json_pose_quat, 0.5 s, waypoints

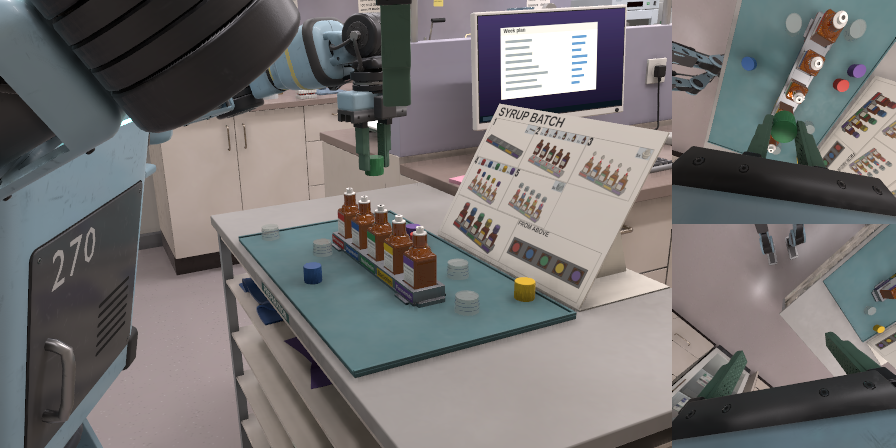R 425 -75 400, 0 0 -100, 0 100 0, 110. L 385 442 217, 0 -1 -100, 77 63 -1, 31. Base. Camera 425 -631 457, -10 95 -31, 100 9 -5
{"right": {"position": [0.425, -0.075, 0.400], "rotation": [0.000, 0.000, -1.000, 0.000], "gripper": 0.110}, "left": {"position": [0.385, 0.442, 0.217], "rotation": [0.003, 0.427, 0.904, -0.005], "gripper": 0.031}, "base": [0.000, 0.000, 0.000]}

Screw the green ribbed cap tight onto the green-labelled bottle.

{"right": {"position": [0.425, -0.075, 0.401]}, "left": {"position": [0.394, 0.471, 0.206], "rotation": [0.003, 0.422, 0.907, -0.002], "gripper": 0.020}}
